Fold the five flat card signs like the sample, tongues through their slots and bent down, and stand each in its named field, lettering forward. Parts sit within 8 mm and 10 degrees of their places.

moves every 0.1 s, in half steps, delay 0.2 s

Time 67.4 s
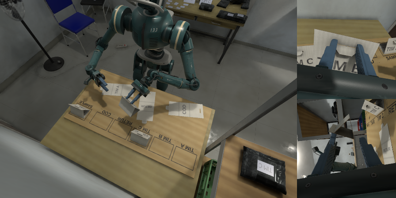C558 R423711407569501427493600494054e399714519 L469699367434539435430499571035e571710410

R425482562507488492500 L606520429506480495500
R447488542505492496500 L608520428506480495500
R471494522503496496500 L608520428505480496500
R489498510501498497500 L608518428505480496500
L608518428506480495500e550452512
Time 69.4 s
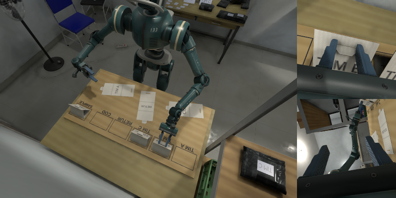C558 R403707423576500435500600500070e391704528 L518740313463550421409500542035e588704413

hold
L498502501502500499500
hold
hold
L500502500500500500515
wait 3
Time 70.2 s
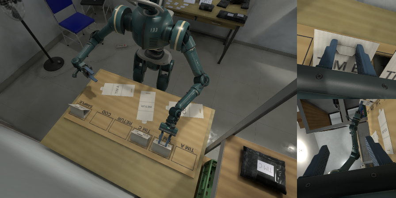C558 R403707423576500435500600500070e391704528 L518740314464550421409500542037e587705413

L502496504
L505492511
L510484526500500500540
L512476545502502499540
R500500500 L506474565502506499540
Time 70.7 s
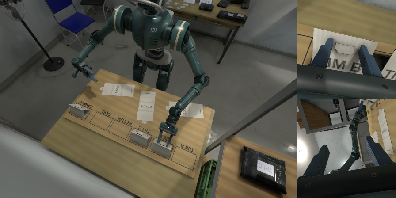C558 R403707423576500435500600500070e391704528 L518740315464550421409500542050e588704414

L493478585503512496540e551474525
L477484601505518496534
L464488612507522497500
L458490619509524496500
L456492622508524494500
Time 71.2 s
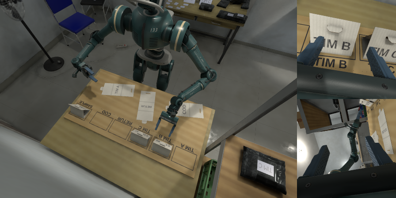C558 R403707423576500435500600500070e391704528 L518734334459552425413501549088e600699420

L458492619508524494500
L460494613509524496500
L466494593507520497500
L476496566505514497500
L486498540502508499500
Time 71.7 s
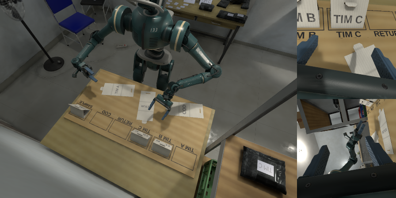C558 R403707423576500435500600500070e391704528 L507731365447559440425500566104e607695425

L494500516502504499500
hold
hold
hold
L496502497499510487500
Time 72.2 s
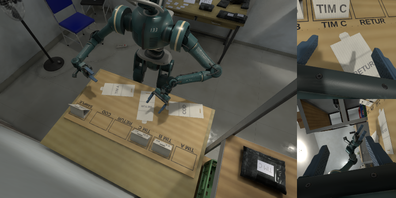C558 R403707423576500435500600500070e391704528 L504731374444562445430500571104e607695426

L492506493498522472500
L487512486495540452500
L483516482495556436500
L480514481494568430500
L477514480495576432500
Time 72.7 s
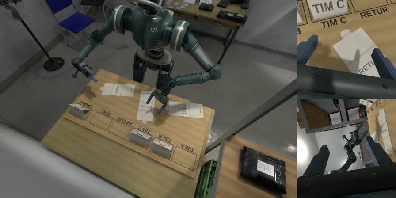C558 R403707423576500435500600500070e391704528 L502733373449571452444514581104e603693418

L476512478494582441500
L478512477494584450500
L478510477495588456500
L476510476495588460500
L476510476496590467500
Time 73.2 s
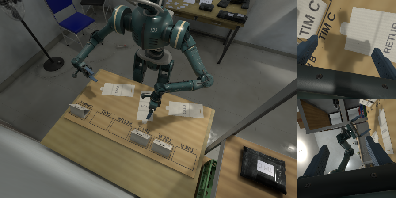C558 R403707423576500435500600500070e391704528 L497736367472593475522531592104e584691400

L476510476497590470500
L478512477501592473500
L479516479504590476500
L486530484508584479500
L492540493509572482500
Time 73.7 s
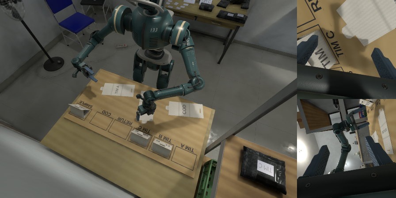C558 R403707423576500435500600500070e391704528 L490739361489599490590515542104e568686391

L497538499507548488500
L500530500504526494500
L502516499
L500506500500504500500
hold
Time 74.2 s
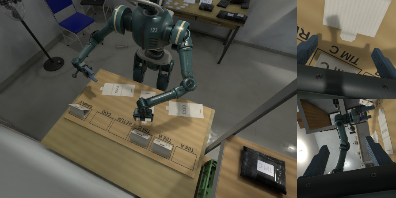C558 R403707423576500435500600500070e391704528 L488747359500600500599500489104e557686389

hold
L501508502498498501460
L503520501498498501460
L504530503496500500460
L503534501496500500460
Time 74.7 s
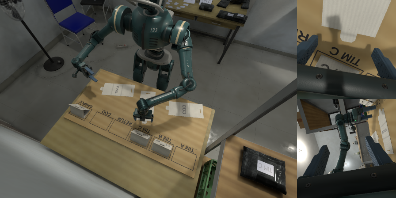C558 R403707423576500435500600500070e391704528 L488749359500600500599500487101e557686390

L501532502497500499463
L501526502498500501500
L501518502
L501512502
L501508506
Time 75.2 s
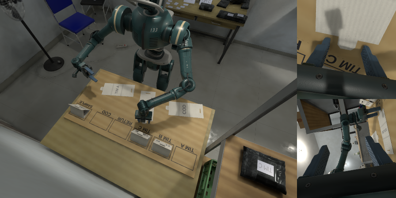C558 R403707423576500435500600500070e391704528 L489757359500600497599499488056e557690391

L502508510
L502510510
L502510508502500499487
hold
hold
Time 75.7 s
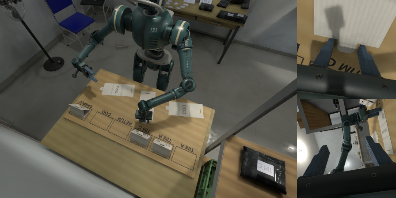C558 R403707423576500435500600500070e391704528 L489758360500600496599500487046e557690392

hold
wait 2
L503494501
L501476502
L492442502
R502500499 L479414508500504500500
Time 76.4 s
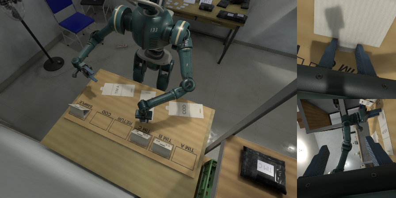C558 R403707423576500435500600500070e391704528 L489758361500600497599499487035e557690392

R510504498500498500500 L461396511500510500500
R526508494500494500500 L442390518500514500500
R557518489500488500500 L425396524500516500500
R587530484500482500500 L410408529502518499500
R612538479498478501500 L395432536502522499500e403460497
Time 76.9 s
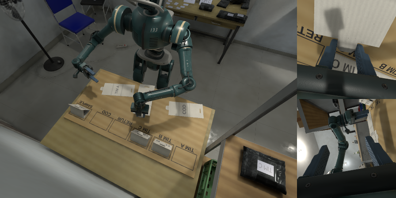C558 R406708423577500437500600500070e391705527 L481736363500600497598500481035e553682388

R621540476498476501500 L387454537500526500500
R624534473500478500500e528532452 L397470535500524500500
R621526470501482502500e527526450 L416478528501518502500
R607512465501490502500e527524454 L450488517501512502500
R591500464500496500460e525522460 L477496507
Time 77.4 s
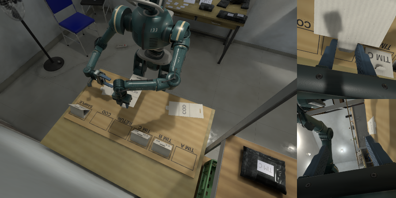C558 R434717417588499452500600499070e398714517 L455719373500600498592499462035e528673388

R564492472500498500460
R540492481500500500461
R518496492 L500500500
hold
hold
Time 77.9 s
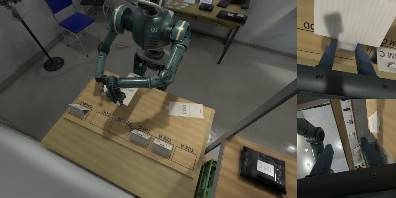C558 R455717409590500457500600499049e403718507 L448717375499600498590500457035e521671390

R498500501
hold
hold
R500500500500500500472
hold
hold
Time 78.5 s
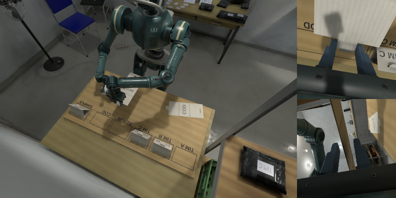C558 R456717409590500457500600499028e404719507 L448717375499600498590500457035e522671390

hold
hold
hold
L500500500500500500512
hold
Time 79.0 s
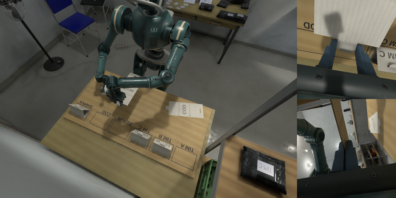C558 R456717409590500457500600499001e404719507 L448717375499600498590500457035e522671390

hold
hold
L500498500500500500540
L503488496503498501540
R499500498 L511476495509494505540
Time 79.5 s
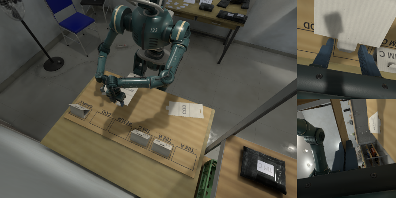C558 R456717409590500457500600499001e404719507 L448717375499600498590500457047e522671390

R497496495 L532468492527480510540
R497492493 L555468494545466516536
R496488486 L580476496563454521500
R494484483 L596484502574446527500
R493484481 L598496507580442529500
